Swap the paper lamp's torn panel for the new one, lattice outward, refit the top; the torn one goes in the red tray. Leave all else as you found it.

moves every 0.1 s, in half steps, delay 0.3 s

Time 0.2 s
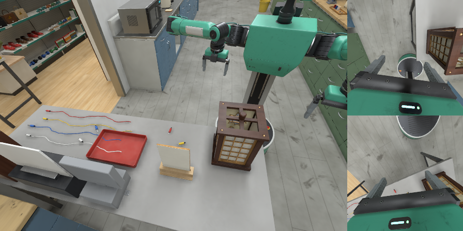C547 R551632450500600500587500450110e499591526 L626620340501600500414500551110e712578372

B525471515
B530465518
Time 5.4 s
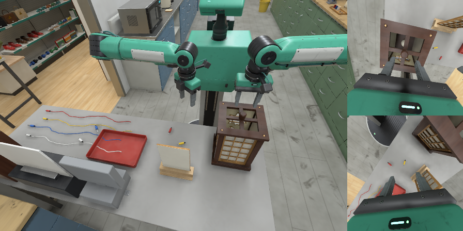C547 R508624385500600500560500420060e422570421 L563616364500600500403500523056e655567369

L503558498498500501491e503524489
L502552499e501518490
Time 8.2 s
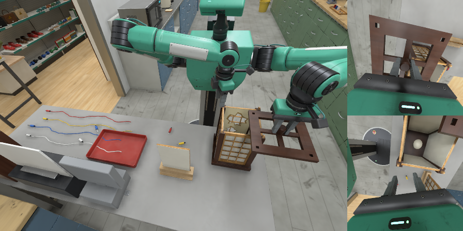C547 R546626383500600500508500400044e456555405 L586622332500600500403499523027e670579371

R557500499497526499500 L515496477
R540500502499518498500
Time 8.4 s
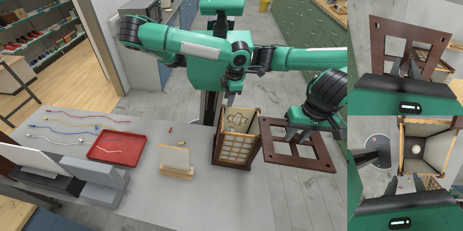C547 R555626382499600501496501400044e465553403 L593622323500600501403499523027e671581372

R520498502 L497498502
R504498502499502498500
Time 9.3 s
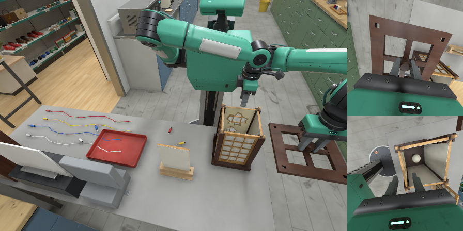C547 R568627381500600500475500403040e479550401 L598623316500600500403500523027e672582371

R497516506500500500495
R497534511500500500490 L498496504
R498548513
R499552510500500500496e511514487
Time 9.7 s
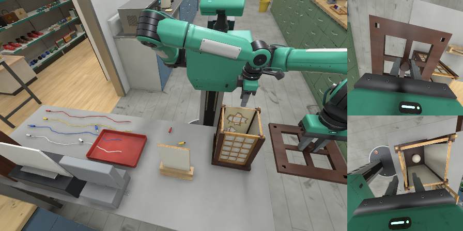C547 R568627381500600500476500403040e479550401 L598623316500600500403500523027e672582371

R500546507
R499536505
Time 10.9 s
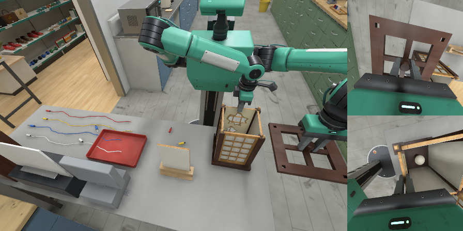C547 R568641383500600500476500403006e481554397 L598622316500600500403500523027e672582371

hold
R497500502
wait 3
R498474504
R498446504
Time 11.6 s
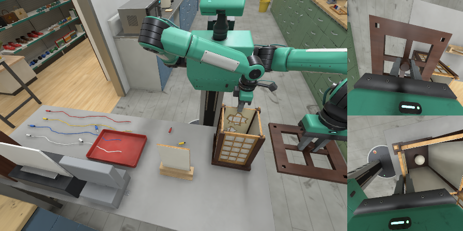C547 R568641383500600500476500403006e481554397 L598622317500600500403500523027e672582371

R498420504
R498410504 L498496504
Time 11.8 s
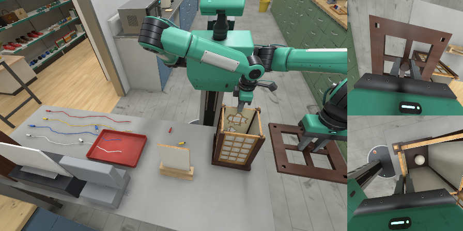C547 R568641383500600500476500403006e481554397 L598622316500600500403500523027e672582371

R498406504e490472527
R498406504e495472526
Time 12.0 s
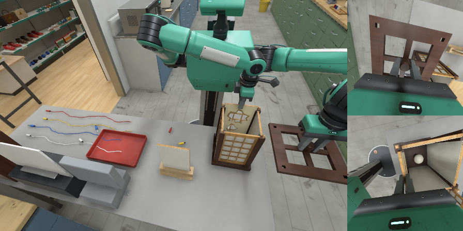C547 R568634383500600500476500403006e480553399 L598623316500600500403500523027e672582371

R498406504e496476525
R498406504e499478522
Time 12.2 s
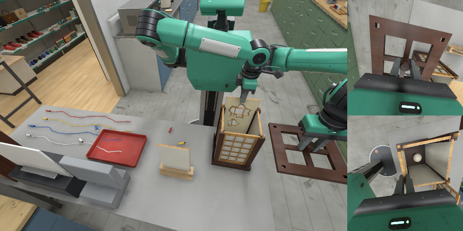C547 R568624383500600500476500403006e478550401 L598622316500600500403500523027e672582371

R498406504e501478521
R498406504e505480520
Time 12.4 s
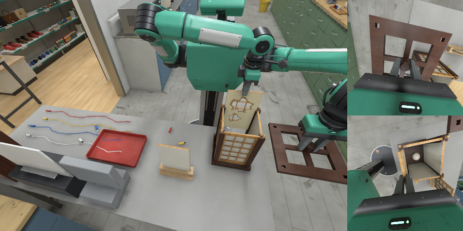C547 R568614383500600500476500403006e478547404 L598622316500600500403500523027e672582371

R498406504e508480521
R498406504e509482520
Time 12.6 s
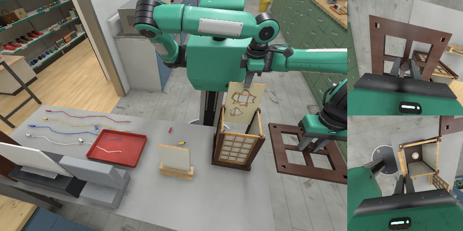C547 R568605383499600500476500403006e478544407 L598622316500600500403500523027e672582371

R496404505499502498500e512480521
R488408503501502497500e507484519
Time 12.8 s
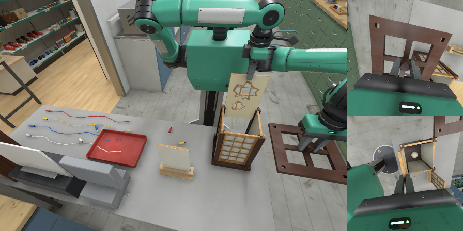C547 R568595383499600500476500403006e478542410 L598623316500600500403500523027e672582371

R457426495503508494500
R423450488506514490500
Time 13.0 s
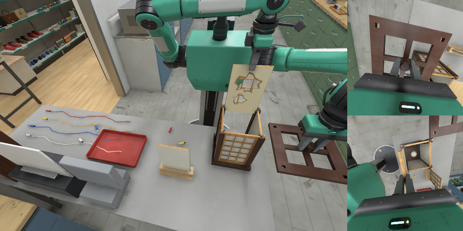C547 R568585383500600500475500403006e479539412 L598622316500600500403500523027e672582371

R397478482508518486500
R388496483508520486500
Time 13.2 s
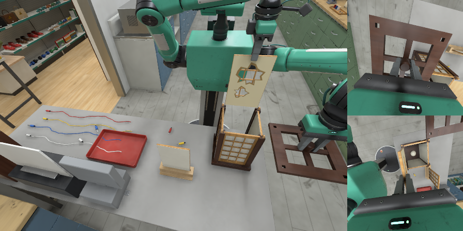C547 R567575383501600501474501403006e480537415 L598622316500600500403500523027e672582371

R389506485508520486500e400532515
R393508489509520488500e406532521
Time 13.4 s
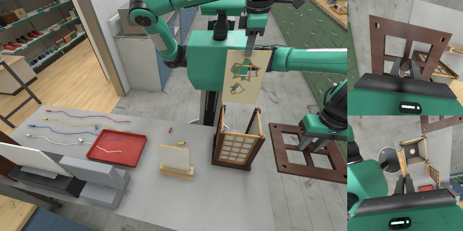C547 R558571381505600502469504405006e473538416 L598622316500600500403500523027e672582371

R393508489511520487500e407538523
R391508488508520486500
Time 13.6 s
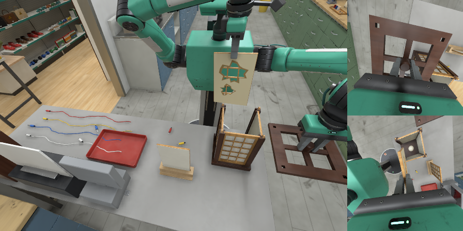C547 R546572378511599505462509408006e462541417 L597623316500600500403500523027e671582371

R389510489508520486500
R390512491508520486500
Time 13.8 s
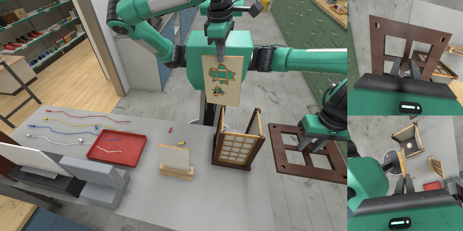C547 R535573377516598507456514411006e451544420 L598622316500600500403500523027e672582371

R391516492510520485500e424548536
R392522494510522485500
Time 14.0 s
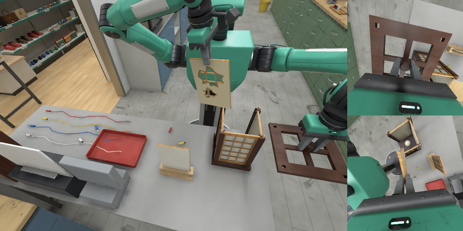C547 R523573375522597509450519415006e441548423 L598622316500600500403500523027e672582371

R396530497508520486500
R400540496508520486500
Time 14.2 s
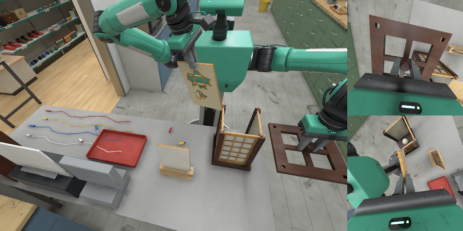C547 R512575374528595510445525420006e432553426 L597622316500600500403500523027e672582371

R404550499509520488500e440558540
R407554499509520488500e445556544
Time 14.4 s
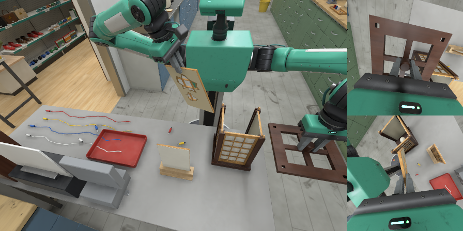C547 R501578373534593511441531426006e424559431 L597622316500600500403500523027e672582371

R408558501508520486500e449558547
R409560503508520486500
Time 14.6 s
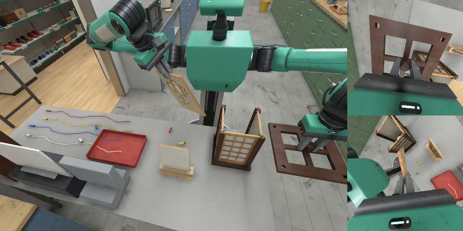C547 R490582372540591511437536431006e417565435 L597622316500600500403500523027e672582371

R410562505508520486500
R413562505508520486500
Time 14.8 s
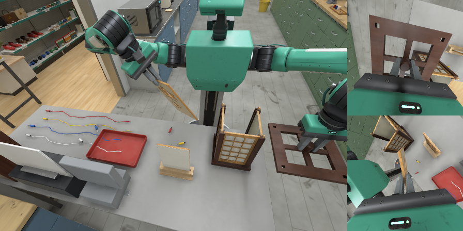C547 R480588372545589511434541437006e411571440 L597622316500600500403500523027e672582371

R414562507508520486500
R414562507508520486500
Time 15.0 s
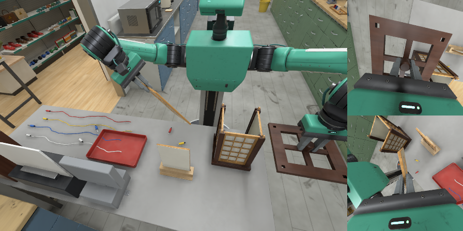C547 R471595372551586510432547443006e406577445 L597622317500600500403500523027e672582371

R413564510509522488500e479546543
R416564510509520488500e483540542
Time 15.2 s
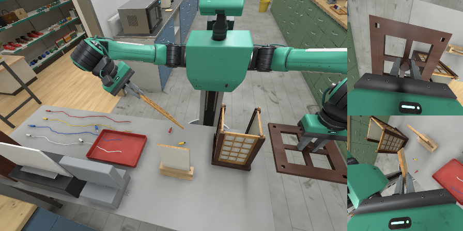C547 R461602372556583508431552450006e401584450 L597622316500600500403500523027e672582371

R416564510508520486500e486538539
R416566510510522485500
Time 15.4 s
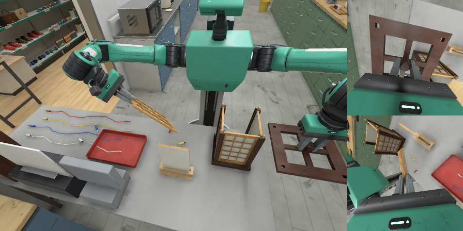C547 R452608372561579507430557457006e398590456 L597622317500600500403500523027e672582371

R418566514508522486500
R419568516508520486500
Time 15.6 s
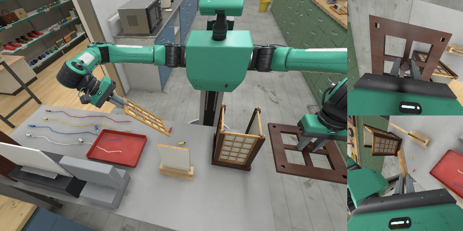C547 R443615373565576505430562464006e396595461 L597622317500600500403500523027e672582371

R420568517508520486500
R420568517510522485500
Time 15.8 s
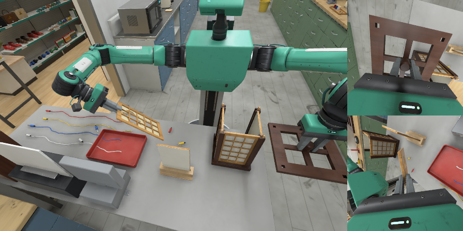C547 R434622374569572502431567472006e395599465 L597622317500600500403500523027e672582371

R421568519508522486500
R421568519508520486500
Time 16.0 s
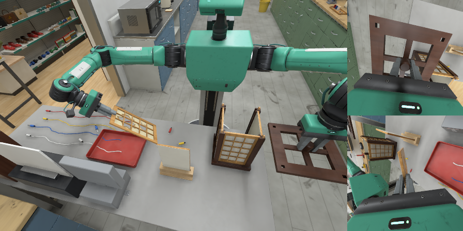C547 R425630375573568499433571479006e394603469 L597622317500600500403500523027e672582371

R422570521508522486500
R424570522510522485500
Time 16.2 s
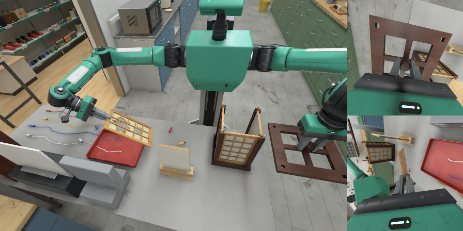C547 R416637377577564495436576487006e394606472 L597622317500600500403500523027e672582371

R425570523511522487500e502512492
R430566523509522488500e499510482
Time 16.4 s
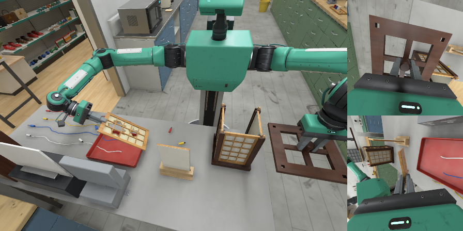C547 R407645379580560491440580494006e393609473 L597622317500600500403500523027e672582371

R443552518506518490500
R460538515505512492500
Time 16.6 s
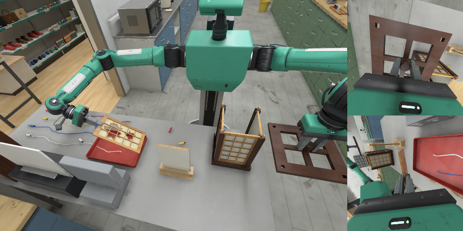C547 R399653381582555486444583502006e393611474 L597622317500600500403500523027e672582371

R482518508502506496500
R498504504
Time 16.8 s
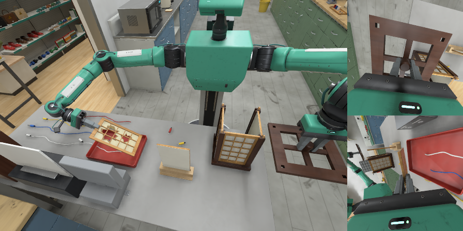C547 R391660383583552481449585509006e393612473 L597622317500600500403500523027e672582371

hold
hold
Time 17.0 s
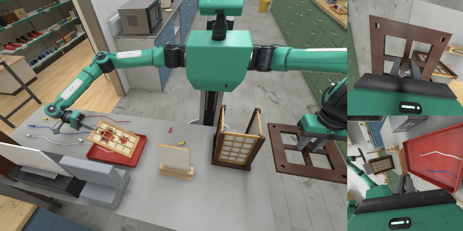C547 R387663384584550479451587512006e393614471 L597622317500600500403500523027e672582371

hold
hold
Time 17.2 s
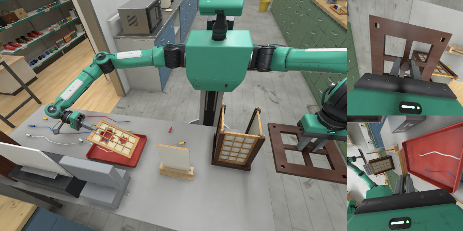C547 R387664384584550479451587512006e393614471 L597622317500600500403500523027e672582371

R503496501
R506496499
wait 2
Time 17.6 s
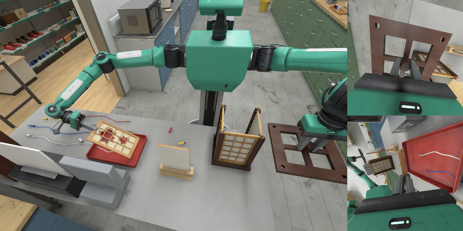C547 R387664384584550479451587512006e393614471 L597622317500600500403500523027e672582371

R502496503
hold
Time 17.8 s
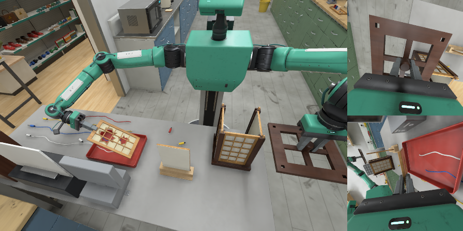C547 R388664383584550479451587512006e393614471 L597622317500600500403500523027e672582371

R505500501
R511514498
R512526497
R511532498502498499500
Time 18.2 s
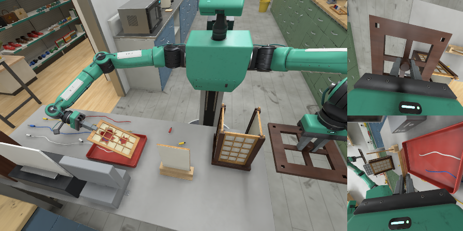C547 R388664384584550479451587512006e393614471 L597622317500600500403500523027e672582371

R509532499
R506528499
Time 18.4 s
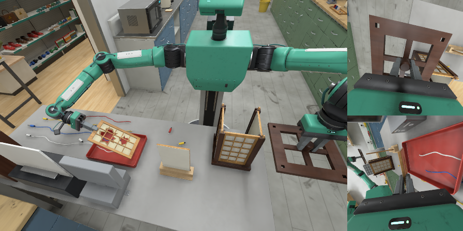C547 R388665383584550479451587512006e393614471 L597622317500600500403500523027e672582371

R503520501498500501526
R504510502
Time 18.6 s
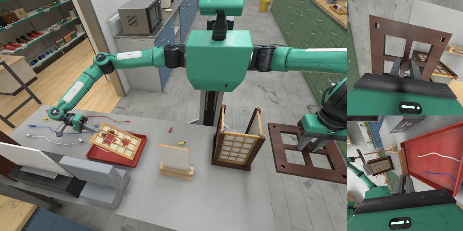C547 R389669383584550480452587512006e393615470 L597622317500600500403500523027e672582371

R505508501500500500540
R505514501500500500527
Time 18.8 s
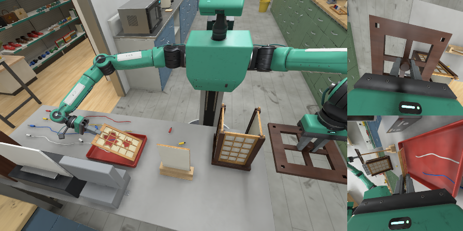C547 R390672383584550480452587512006e393616468 L597622316500600500403500523027e672582371

R505524501500500500535
R505530501
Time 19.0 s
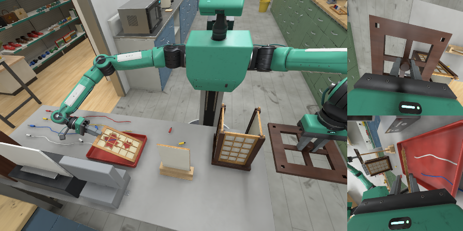C547 R390674383584550480452587512032e393616468 L597622317500600500403500523027e672582371

R505532501500500500529
R503528501
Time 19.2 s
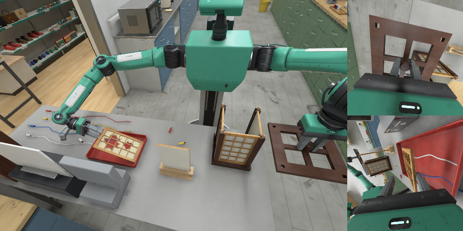C547 R390675382585550480452587512059e393617467 L597622317500600500403500523027e672582371

R501522502
R501510502
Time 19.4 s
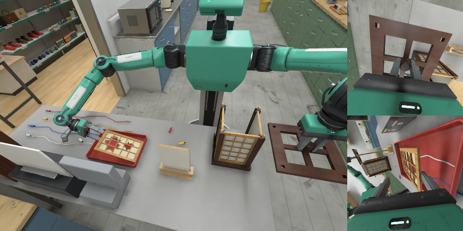C547 R391679382585549480452587512087e394618467 L597622317500600500403500523027e672582371

hold
hold
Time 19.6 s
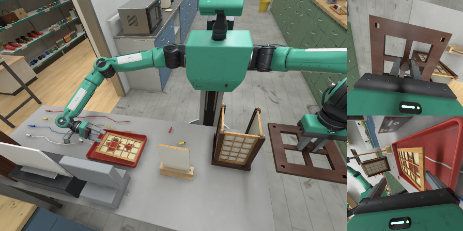C547 R391683382585549480452587512110e394619465 L597622317500600500403500523027e672582371

hold
hold
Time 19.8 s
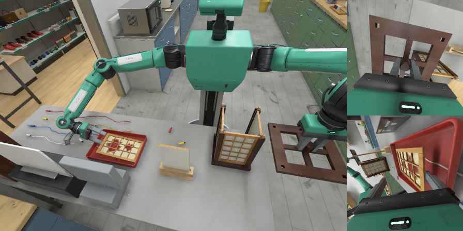C547 R391684382585549480452587512110e394620464 L597622316500600500403500523027e672582371

R483484507
R468468512499498503495
R471444510496490509500e499480491
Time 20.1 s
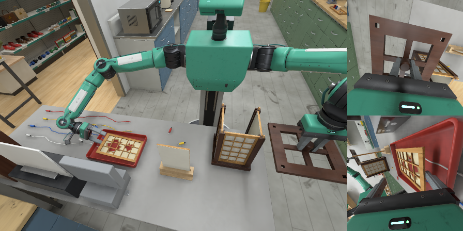C547 R391684382585549480452587512110e394620464 L597622317500600500403500523027e672582371

R493424504492480514495e500468496
R525422492490472518500
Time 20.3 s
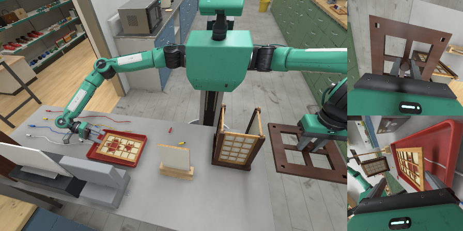C547 R388682383585549480452587512109e394620464 L597622316500600500403500523027e672582371

R554436482489470521494
R577446473487468522500
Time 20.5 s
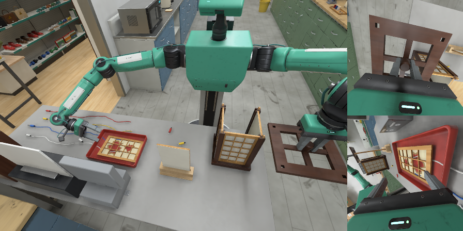C547 R385676384583552483448585508099e394618464 L597622317500600500403500523027e672582371

R586452468487470522494
R588454464487470522500
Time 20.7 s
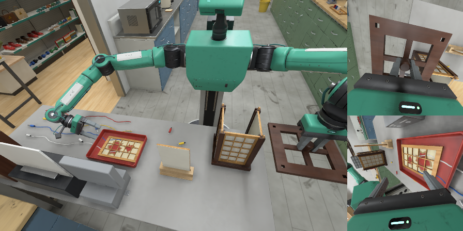C547 R389668383581558489442581498093e394614465 L597622317500600500403500523027e672582371

R588454464487468522495e505470474
R588454464488468519500
